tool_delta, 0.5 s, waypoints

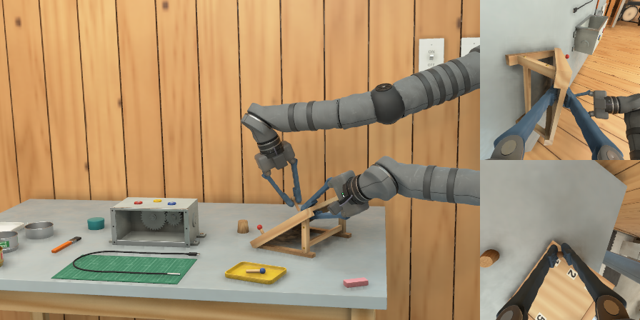R 135 454 1844, 36 92 16, 90 -39 22, 6. L 159 435 1646, -62 45 64, -38 -89 26, 2. Camera 535, -1 18 98, 100 3 0

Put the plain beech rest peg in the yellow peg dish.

R371421423540478528494 L500491503502500500498
